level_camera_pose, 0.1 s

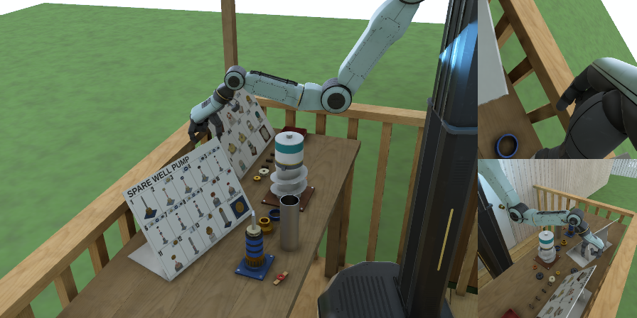R -155 776 1516, 0 98 18, -100 1 -8, 42, tips 20 14 149, 20 98 150, 8 52 90, -13 48 80. Base. Camera 994, -2 50 87, 100 4 0
R461694629500598518400501492042t500500500i500500500m500500500r500500500 B500500500

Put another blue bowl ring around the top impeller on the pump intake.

R460707632499598520400500492042i500501500
